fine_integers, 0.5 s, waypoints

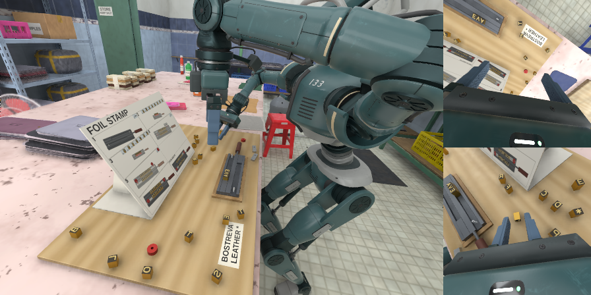R 399 -173 78, 53 50 -68, 69 -72 1, 30. L 453 265 309, 0 0 -100, 0 100 0, 110. Base. Camera 476 671 480, -10 -87 -48, -99 9 6
39874,-17309,7760,-24480,-9891,-10700,3036,45331,26520,30860,-30,31416,-18,11000,0,0,0

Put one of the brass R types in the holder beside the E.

41194,-15527,3252,-24412,-9992,-10668,3036,45362,26511,30841,-29,31420,-15,11000,0,1,0
